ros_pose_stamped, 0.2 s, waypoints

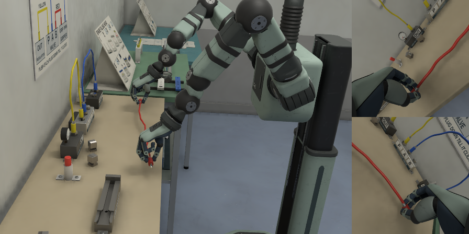R 543 -167 50, 1 -7 -100, 99 14 0, 8, tips 13 28 104, 20 49 105, 5 50 105, -8 35 47. L 483 290 48, 0 6 -100, -99 -13 0, 8, tips 12 -27 105, 19 -46 106, 5 -49 105, -8 -35 48. Base. Camera 452 1344 621, -3 -92 -39, -100 1 7
right_pose: {position: {x: 0.5435, y: -0.1665, z: 0.0495}, orientation: {x: 0.656, y: 0.754, z: -0.022, w: 0.026}}
right_gripper: {position: 0.0082}
right_thumb: {thumb_x: 0.0129, thumb_y: 0.0283, thumb_z: 0.1040}
right_index: {index_x: 0.0200, index_y: 0.0486, index_z: 0.1052}
right_middle: {middle_x: 0.0047, middle_y: 0.0496, middle_z: 0.1050}
right_ring: {ring_x: -0.0082, ring_y: 0.0351, ring_z: 0.0474}
left_pose: {position: {x: 0.4826, y: 0.2904, z: 0.0478}, orientation: {x: -0.751, y: 0.660, z: 0.023, w: 0.023}}
left_gripper: {position: 0.0079}
left_thumb: {thumb_x: 0.0124, thumb_y: -0.0271, thumb_z: 0.1047}
left_index: {index_x: 0.0192, index_y: -0.0463, index_z: 0.1060}
left_middle: {middle_x: 0.0049, middle_y: -0.0489, middle_z: 0.1052}
left_ring: {ring_x: -0.0084, ring_y: -0.0347, ring_z: 0.0480}
base: {forward: 0.0000, left: 0.0000, turn_left: 0.000}

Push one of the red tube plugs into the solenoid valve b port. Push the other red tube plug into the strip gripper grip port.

right_pose: {position: {x: 0.5423, y: -0.1716, z: 0.0801}, orientation: {x: 0.656, y: 0.754, z: 0.026, w: -0.023}}
right_gripper: {position: 0.0000}
right_thumb: {thumb_x: 0.0139, thumb_y: 0.0452, thumb_z: 0.0981}
right_index: {index_x: 0.0182, index_y: 0.0407, index_z: 0.1023}
right_middle: {middle_x: 0.0044, middle_y: 0.0413, middle_z: 0.1012}
right_ring: {ring_x: -0.0082, ring_y: 0.0359, ring_z: 0.0471}
left_pose: {position: {x: 0.4817, y: 0.2819, z: 0.0787}, orientation: {x: -0.751, y: 0.659, z: -0.028, w: -0.022}}
left_gripper: {position: 0.0000}
left_thumb: {thumb_x: 0.0144, thumb_y: -0.0424, thumb_z: 0.0996}
left_index: {index_x: 0.0182, index_y: -0.0375, index_z: 0.1030}
left_middle: {middle_x: 0.0048, middle_y: -0.0407, middle_z: 0.1018}
left_ring: {ring_x: -0.0084, ring_y: -0.0355, ring_z: 0.0470}
base: {forward: 0.0000, left: -0.0001, turn_left: 0.000}
